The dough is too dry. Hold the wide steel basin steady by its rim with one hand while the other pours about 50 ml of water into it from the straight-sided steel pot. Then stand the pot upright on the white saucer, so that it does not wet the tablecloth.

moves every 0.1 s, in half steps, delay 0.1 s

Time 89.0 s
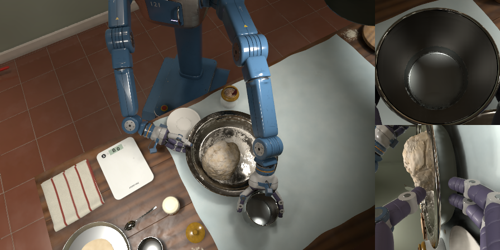C564 R488737343591525468475597503028t500477646i512522647m488522647e429677433 L551732281495570429400501508117t500568645i512433647m488434647e544661402

hold
hold
hold
hold
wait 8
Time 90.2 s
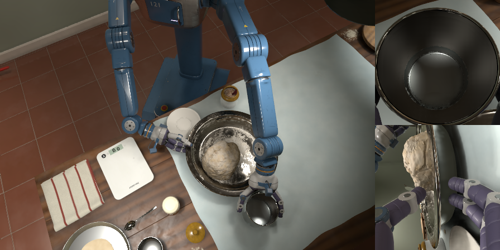C564 R488737343591525468475597503028t500477646i512522647m488522647e429677433 L551732281495570429400501508117t500568645i512433647m488434647e544661402

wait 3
Rt500506500i500495500m500495500 Lt500493500i500505500m500504500
hold
Rt500506500i500495500m500495500 Li500505500m500504500
Rt500506500i500495500m500495500 Li500505500m500504500
Rt500505500i500495500m500495500 Li500505500m500504500
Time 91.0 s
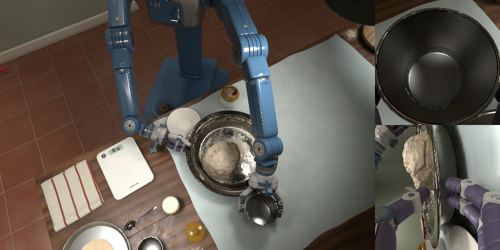C564 R488737343591525468475597503018t500482646i512517647m488517647e429677433 L551732281495570429400501508106t500561646i512438647m488438647e544661402

Rt500506500i500495500m500495500 Lt500499500i500505500m500504500
Rt500506500i500495500m500495500 Lt500497500i500505500m500504500
Rt500506500i500495500m500495500 Lt500497500i500505500m500504500
Rt500500499i500495500m500495500 Lt500497500i500499500m500504500
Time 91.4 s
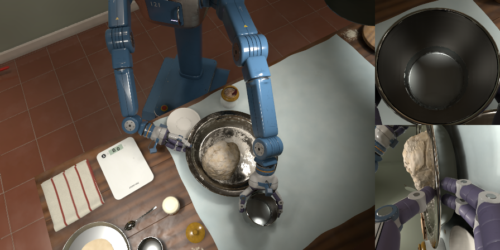C564 R488737343591525468475597503006t500489646i512512647m488512647e429677433 L551732281495570429400501508100t500560646i512443646m488442647e544661402

Ri500494500m500494500 Lt500501500i500501500m500500499
Rt500507497i500496498m500497498 Lt500490501i500510501m500508501
Rt500518493i500491495m500491495 Lt500478501i500519501m500517501
Rt500526487i500485492m500485492 Lt500470499i500524500m500523501
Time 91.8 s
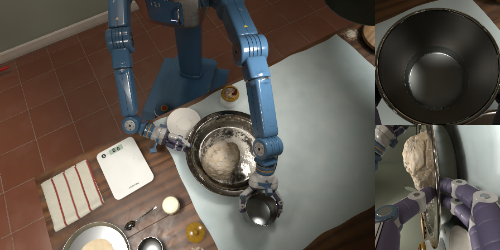C564 R488737343591525468475597503001t500489645i512507647m488506647e429677433 L551732281495570429400501508097t500558646i512444646m488443646e544661402

Rt500526485i500481490m500482491
Rm500482490 Lt500469498i500525499m500524500
hold
hold
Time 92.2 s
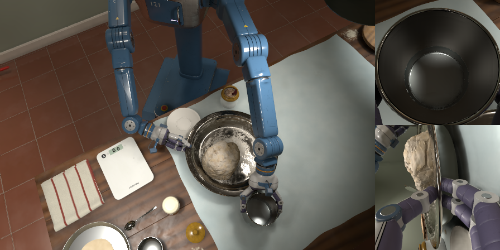C564 R488737343591525468475597503000t500493645i512508646m488507646e429677433 L551732281495570429400501508094t500556646i512446647m488445647e544661402

hold
L502488517
L502480517
L504462518
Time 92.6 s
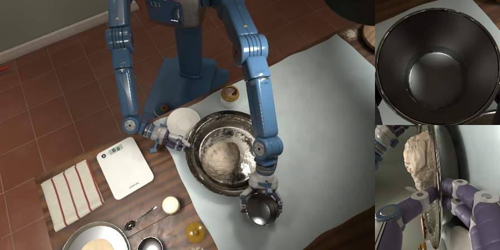C564 R488737343591525468475597503000t500493645i512508646m488506646e429677433 L551732281494570429400501508094t500556646i512446647m488445647e544661402

L502440520
L501416524500502503500
L502400530507508508500
L503404535511516506500
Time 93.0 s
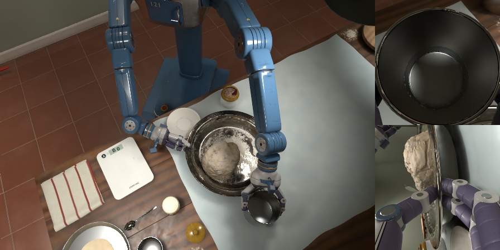C564 R488737343591525468475597503000t500493645i512508646m488506646e429677433 L551722282493570429400500509094t500556646i512446647m488445647e546652403

L502422540508526499500
L500444538506532492500
L501458534503534487500
L501468534500532484500
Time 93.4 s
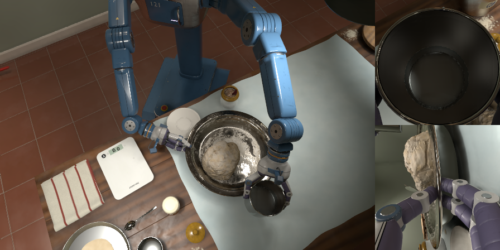C564 R488737343591525468475597503000t500493645i512508646m488506646e429677433 L550706287482574435403499526094t500556646i512446647m488445647e551644407

L500472533497532485500
Rt500524486i500480489m500482491 L501478534497532485500
L501480534497532485500
L501486534497532485500
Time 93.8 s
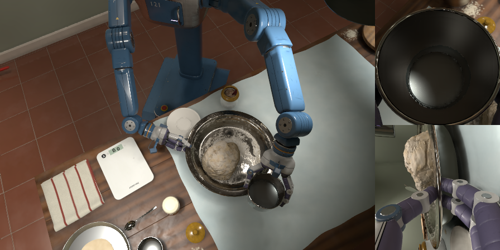C564 R488737343591525468475597503000t500493645i512508646m488506646e429677433 L550701291475576440413509548094t500556646i512446647m488445647e553641409

L501486531495532483500
L500488533494532485500
L501490534494530485500
L501492534492530484500
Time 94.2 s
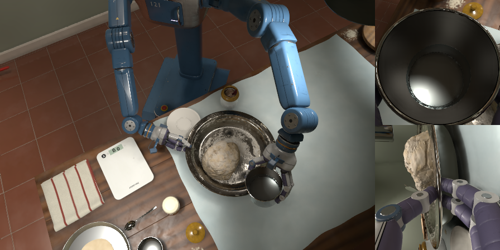C564 R488737343591525468475597503000t500493645i512508646m488506646e429677433 L549700295469577444429520567094t500556646i512446647m488445647e555639411

L502494532492530484500
L502494530491530485500
L501496531491532485500
L502496530491530485500
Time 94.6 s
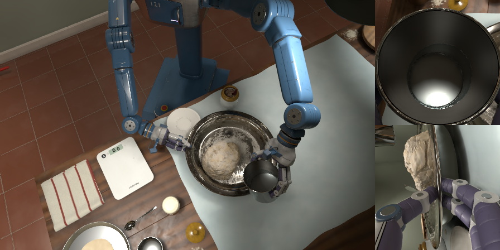C564 R488737343591525468475597503000t500493645i512508646m488506646e429677433 L549699299465578447449531580094t500556646i512446647m488445647e558636413

L502500530491530485500
L502500530491530485500
L501502531490532484500
L502502530490530484500
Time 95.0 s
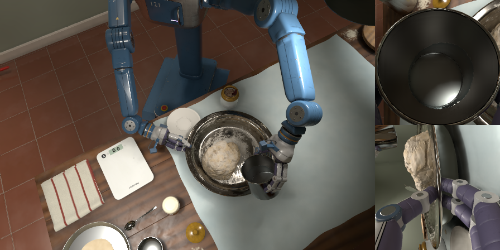C564 R488737343591525468475597503000t500493645i512508646m488506646e429677433 L548700304461578451473541587094t500556646i512446647m488445647e561634415

L502504530490530484500
L501504528488530486500
L501506528488530486500
L502506530488530486500
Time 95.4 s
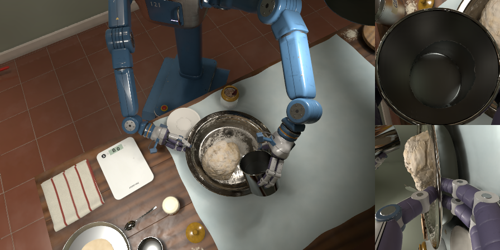C564 R488737343591525468475597503000t500493645i512508646m488506646e429677433 L548702308459578453498550586094t500556646i512446647m488445647e563633417

L502508532488530486500
L501510534485528486500
L501514534485528486500
L501516534487526485500
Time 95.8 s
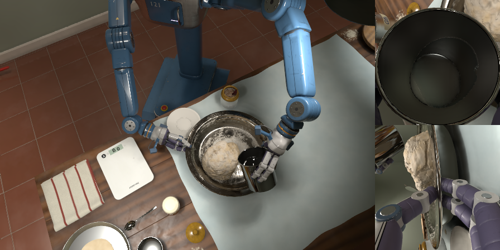C564 R488737343591525468475597503000t500493645i512508646m488506646e429677433 L547705313456578456522557579094t500557646i512446647m488445647e567632419

L501520534488522486500t500468497i500526498m500525499
L501520534492516491500
L502516530497508495500
L503510522
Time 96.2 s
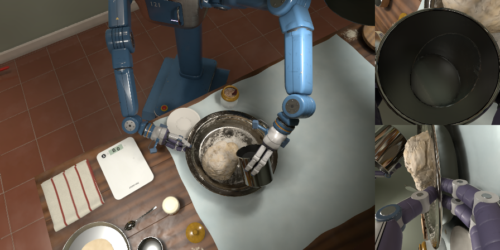C564 R488737343591525468475597503000t500493645i512508646m488506646e429677433 L547709318456578456540561569094t500557645i512446647m488445647e571632423

L503502515498500499500
hold
hold
hold
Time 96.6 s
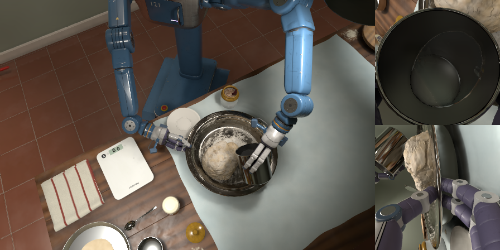C564 R488737343591525468475597503000t500493645i512508646m488506646e429677433 L546711319456578456542562567094t500557645i512446646m488446647e573632424

hold
hold
hold
Ri500479488
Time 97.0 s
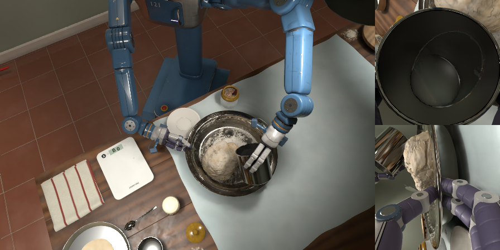C564 R488737343591525468475597503000t500493645i512508646m488506646e429677433 L546711319456578456542561567094t500557645i512446646m488446647e573632424

L504496508
hold
hold
hold
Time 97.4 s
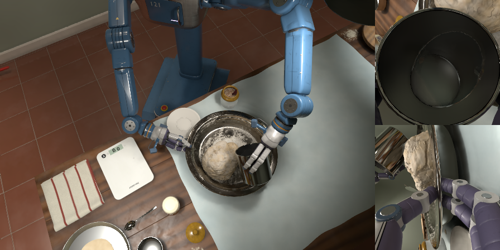C564 R488737343591525468475597503000t500493645i512508646m488506646e429677433 L546712319455578456542561567094t500557645i512446646m488446647e572632423

hold
hold
hold
hold
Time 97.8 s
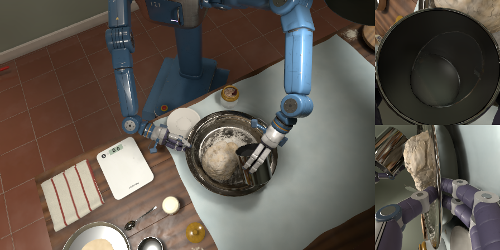C564 R488737343591525468475597503000t500493645i512508646m488506646e429677433 L546712319456578456542561567094t500557645i512446646m488446647e572632423

hold
hold
hold
hold
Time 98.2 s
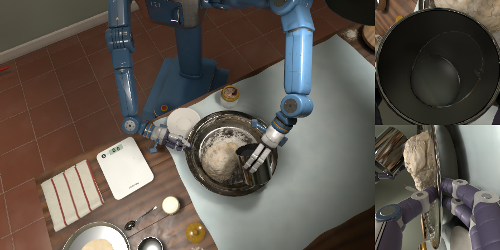C564 R488737343591525468475597503000t500493645i512508646m488506646e429677433 L546712319456578456542561567094t500557645i512446646m488446647e572632423

hold
hold
hold
hold
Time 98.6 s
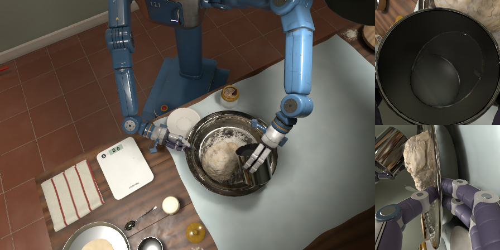C564 R488737343591525468475597503000t500493645i512508646m488506646e429677433 L546712319456578456542561567094t500557645i512446646m488446647e572632423

hold
hold
hold
hold
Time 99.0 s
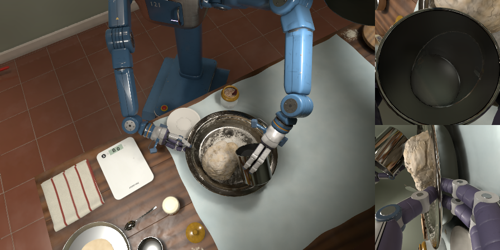C564 R488737343591525468475597503000t500493645i512508646m488506646e429677433 L546712319456578456542561567094t500557645i512446646m488446647e572632423

hold
Rt500523487m500483491
hold
hold
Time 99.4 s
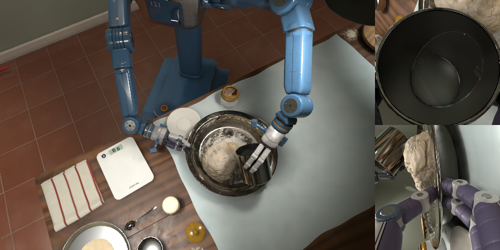C564 R488737343591525468475597503000t500493645i512508646m488506646e429677433 L546712319456578456542561567094t500557645i512446646m488446647e572632423

hold
hold
hold
hold
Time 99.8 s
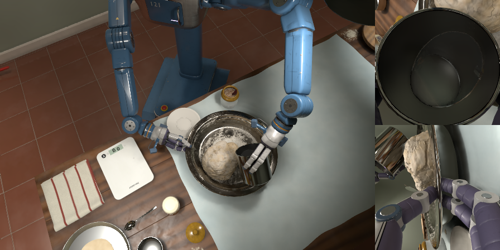C564 R488737343591525468475597503000t500493645i512508646m488506646e429677433 L546712319456578456542561567094t500557645i512446646m488446647e572632423

hold
hold
hold
hold
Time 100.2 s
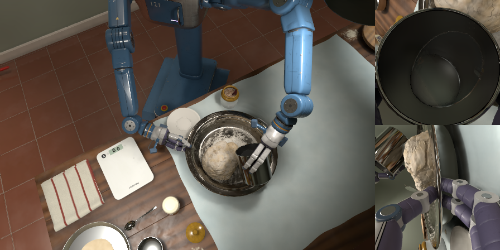C564 R488737343591525468475597503000t500493645i512508646m488506646e429677433 L546712319456578456542561567094t500557645i512446646m488446647e572632423

hold
hold
hold
hold
